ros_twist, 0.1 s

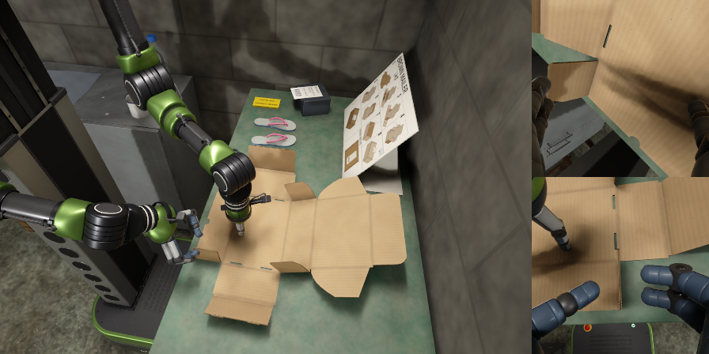R 341 -134 99, 60 4 -80, 2 -100 -4, 36, tips 0 -27 130, 12 26 131, -12 26 131. L 400 26 62, -19 56 -81, 27 -76 -59, 126, tips 0 77 144, 12 -74 146, -12 -74 146. Base. Camera 577 -500 804, -12 65 -75, 99 17 0

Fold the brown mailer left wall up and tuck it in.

right_twist: {linear: {x: 0.000, y: 0.000, z: 0.000}, angular: {x: 0.00, y: 0.00, z: 0.00}}
right_gripper: {position: 0.036}
right_thumb: {thumb_x: 0.000, thumb_y: 0.000, thumb_z: 0.000}
right_index: {index_x: 0.000, index_y: 0.000, index_z: 0.000}
right_middle: {middle_x: 0.000, middle_y: 0.000, middle_z: 0.000}
left_twist: {linear: {x: 0.000, y: 0.000, z: 0.000}, angular: {x: 0.00, y: 0.00, z: 0.00}}
left_gripper: {position: 0.126}
left_thumb: {thumb_x: 0.000, thumb_y: -0.007, thumb_z: 0.010}
left_index: {index_x: 0.000, index_y: 0.000, index_z: 0.000}
left_middle: {middle_x: 0.000, middle_y: 0.000, middle_z: 0.000}
cmd_vel: {linear: {x: 0.000, y: 0.000}, angular: {z: 0.00}}
